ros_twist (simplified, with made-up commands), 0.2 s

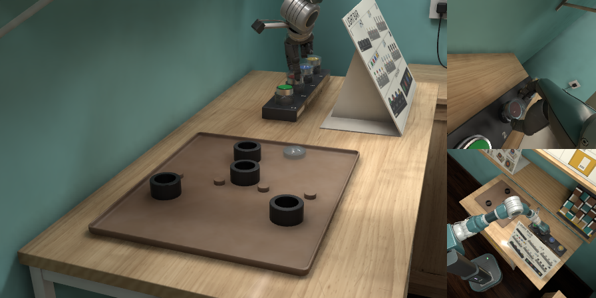R -93 -703 93, -19 2 -98, -76 -63 13, 43, tips 15 16 124, 24 74 126, 7 73 125, -10 42 56, -22 41 51. Base. Camera 1167 64 494, -71 -58 -39, -62 78 -3

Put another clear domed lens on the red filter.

twist: {linear: {x: -0.003, y: -0.001, z: -0.017}, angular: {x: -0.04, y: -0.37, z: 0.00}}
gripper: {position: 0.029}
thumb: {thumb_x: 0.000, thumb_y: 0.000, thumb_z: 0.000}
index: {index_x: 0.000, index_y: 0.000, index_z: 0.000}
middle: {middle_x: 0.000, middle_y: 0.000, middle_z: 0.000}
ring: {ring_x: 0.000, ring_y: 0.000, ring_z: 0.000}
little: {little_x: 0.000, little_y: 0.000, little_z: 0.000}
cmd_vel: {linear: {x: 0.000, y: 0.000}, angular: {z: 0.00}}
